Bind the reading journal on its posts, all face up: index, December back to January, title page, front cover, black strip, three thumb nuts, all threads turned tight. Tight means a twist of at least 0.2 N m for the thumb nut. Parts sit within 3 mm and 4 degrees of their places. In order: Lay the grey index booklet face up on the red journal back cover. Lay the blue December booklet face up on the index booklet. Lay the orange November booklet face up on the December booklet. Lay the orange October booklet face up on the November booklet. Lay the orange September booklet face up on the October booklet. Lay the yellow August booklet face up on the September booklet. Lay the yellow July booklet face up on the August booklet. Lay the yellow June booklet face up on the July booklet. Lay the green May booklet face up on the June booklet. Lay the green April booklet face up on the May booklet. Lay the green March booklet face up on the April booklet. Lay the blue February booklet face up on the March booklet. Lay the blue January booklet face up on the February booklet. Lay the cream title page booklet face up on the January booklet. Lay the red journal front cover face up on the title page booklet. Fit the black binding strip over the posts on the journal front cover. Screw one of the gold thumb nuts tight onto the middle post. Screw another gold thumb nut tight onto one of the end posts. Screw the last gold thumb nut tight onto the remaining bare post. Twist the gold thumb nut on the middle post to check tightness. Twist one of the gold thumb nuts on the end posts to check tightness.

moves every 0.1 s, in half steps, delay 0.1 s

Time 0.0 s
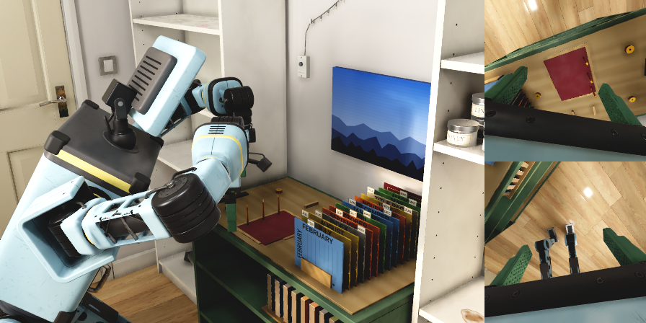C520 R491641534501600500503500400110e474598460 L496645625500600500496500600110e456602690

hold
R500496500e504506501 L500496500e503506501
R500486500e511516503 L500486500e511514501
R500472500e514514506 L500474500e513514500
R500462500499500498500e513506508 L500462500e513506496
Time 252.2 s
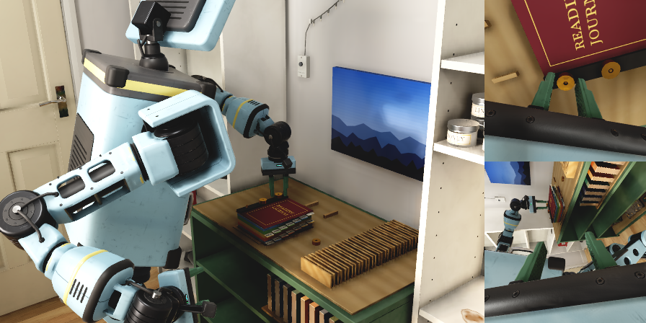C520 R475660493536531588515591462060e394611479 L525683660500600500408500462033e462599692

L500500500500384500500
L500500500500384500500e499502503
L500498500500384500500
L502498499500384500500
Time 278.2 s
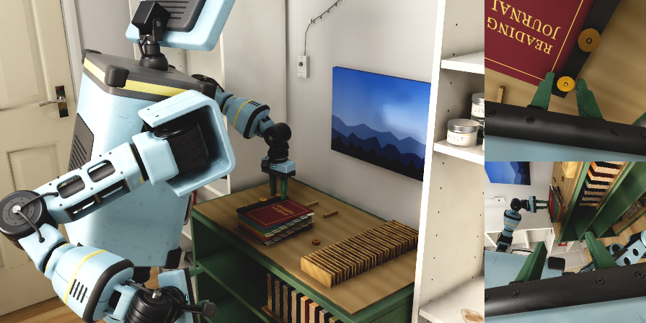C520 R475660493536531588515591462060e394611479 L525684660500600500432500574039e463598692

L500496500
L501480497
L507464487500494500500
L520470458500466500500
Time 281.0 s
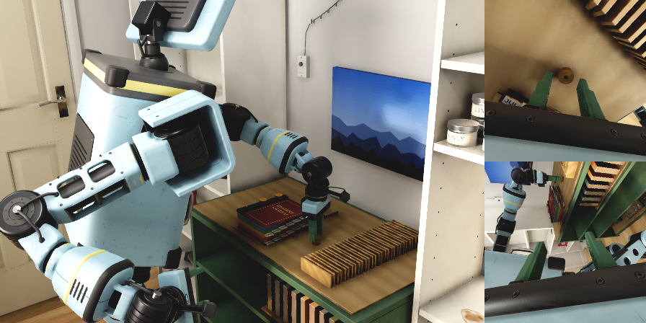C520 R475660493536531588515591462060e394611479 L551700610500600500449500414039e490615645

hold
L500502500
hold
L500498500
L498480501
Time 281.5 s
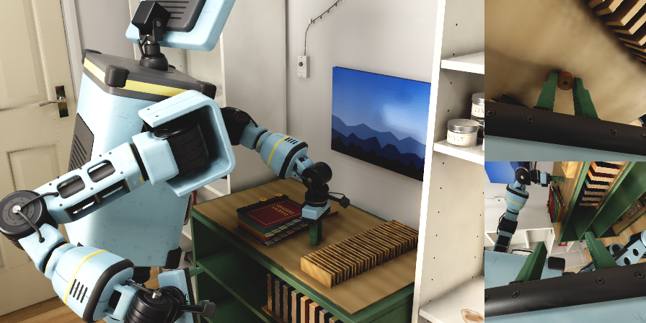C520 R475660493536531588515591462060e394611479 L551701610500600500449500414025e490615644

L497456503499494498500
L494430506500466500500
L486414509501436502500
L469416516501422502500
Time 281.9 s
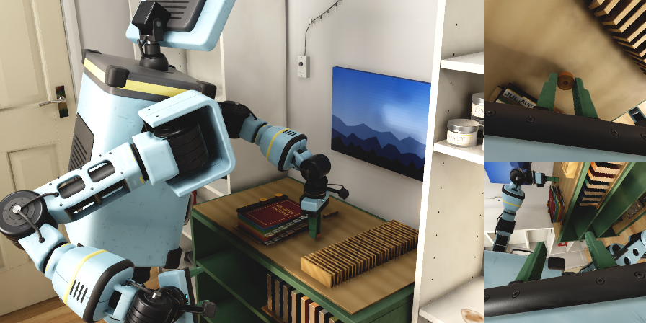C520 R475660493536531588515591462060e394611479 L550690611500600500465500406025e490607653

L450434528500420500500
L432464538500420500500e467468582
L420488544501418502500
L413500549499418503500
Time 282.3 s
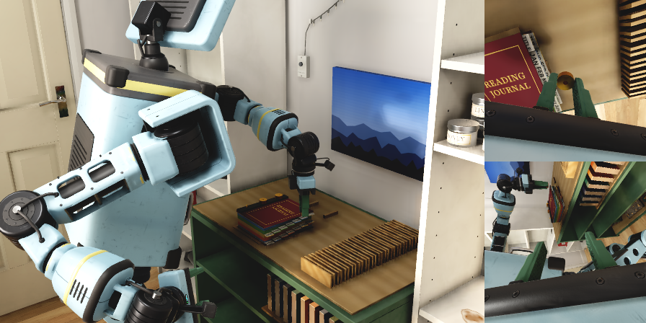C520 R475660493536531588515591462060e394611479 L538678617501600500524500403025e483600670

L415502548499420503500
L413502549501418502500
L412502547501420502500
L414502546501420502500
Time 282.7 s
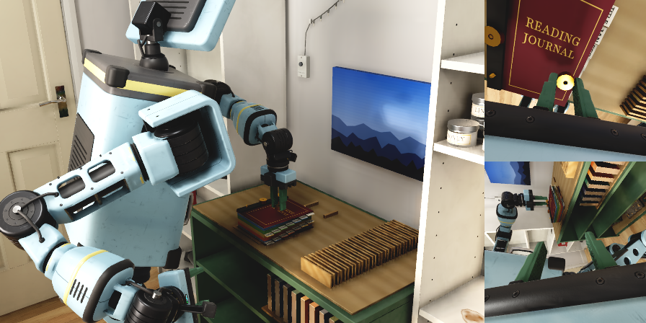C520 R475660493536531588515591462060e394611479 L516678629500600500580500440025e470601686

L416502546501418502500e431502555
L427502542500420500500e435502546
L437506534500424500500e443506537
L464506518501452502500e468508518
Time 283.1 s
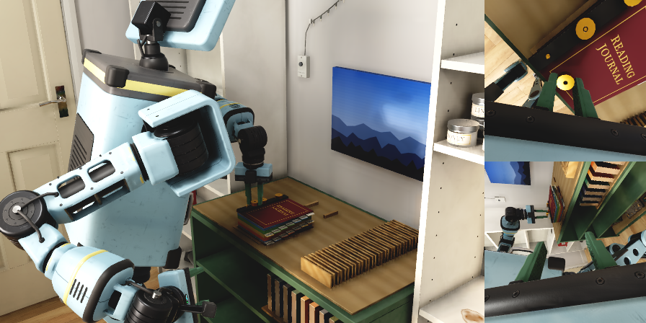C520 R475660493536531588515591462060e394611479 L501678637501600500599499488025e455602696

L489502506
hold
hold
L500502515500500500500
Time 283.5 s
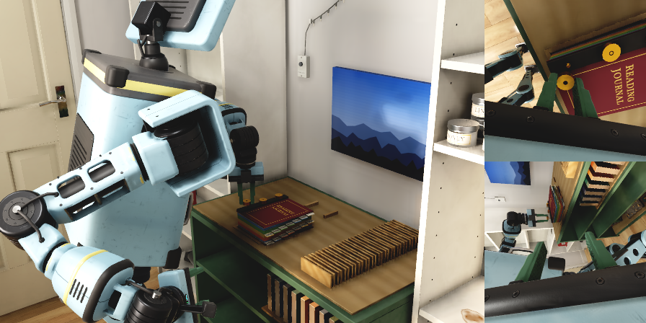C520 R475660493536531588515591462060e394611479 L498679638500600500600500503025e454602697

L500504527
L499506523
L499508511
L501510502
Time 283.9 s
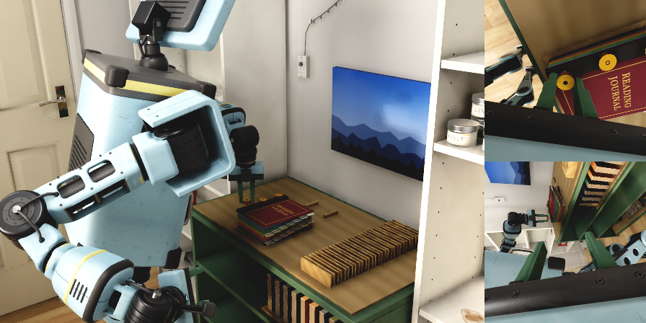C520 R475660493536531588515591462060e394611479 L498680642500600500600500503025e451602698

L502512499
L500514500
L500514500
L500510500
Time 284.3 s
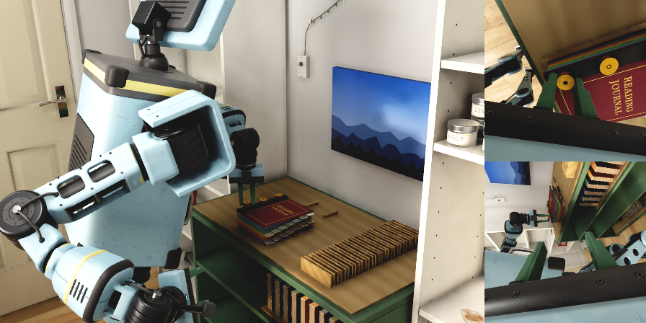C520 R475660493536531588515591462060e394611479 L498683642500600500600500503025e451604698

hold
hold
L500502500500546500500
L500502500500594500500e510482499
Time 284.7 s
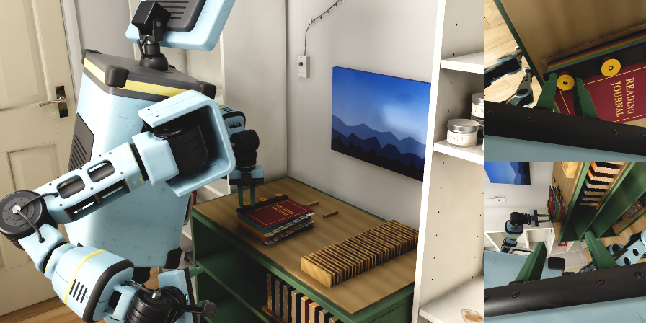C520 R475660493536531588515591462060e394611479 L498683642500600500599500490025e452603698

L502502499500612500500
L502502499500612500500e512478498
L502502499500612500500
L502502499500612500500
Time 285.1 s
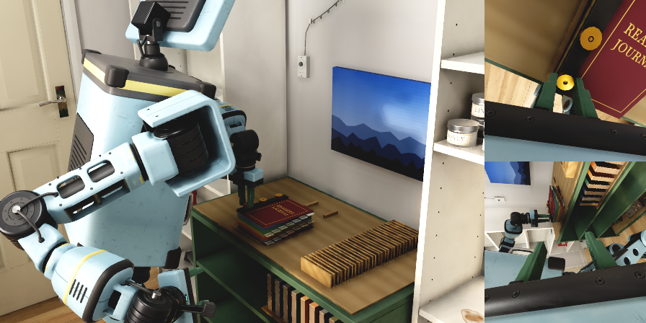C520 R475660493536531588515591462060e394611479 L498683642500600500550500414025e454599697

L504502499500614500500e511480496
L504502499500614500500
L504502499500614500500e515478493
L503502497500614500500
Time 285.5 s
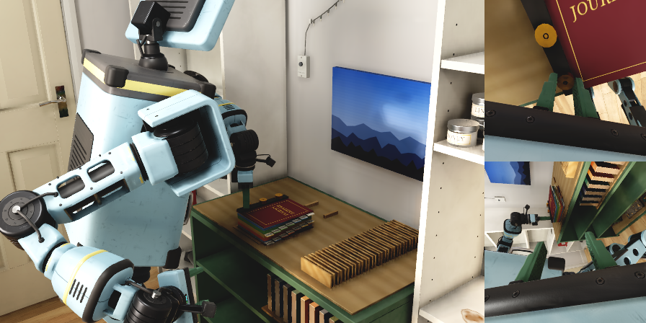C520 R475660493536531588515591462060e394611479 L498683643500600500469500405025e456594697

L505502496500614500500
L505502496500614500500e513480494
L505502494497614499500
L503502495498614501500e513480494
